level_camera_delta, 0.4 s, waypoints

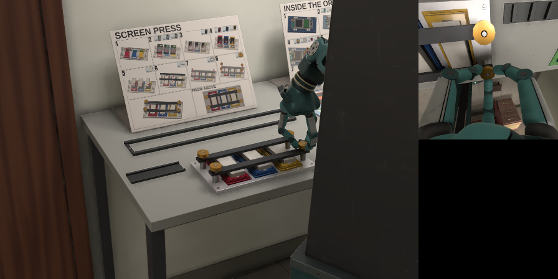R 250 674 1273, 18 98 -3, 97 -18 -14, 23, tips 0 -21 152, 17 10 151, -17 10 151. Base. Camera 1596, 0 46 89, 100 -1 0

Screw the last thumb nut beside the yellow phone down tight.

R499498501501591499485t500514494i486491492m515489491 B500500500
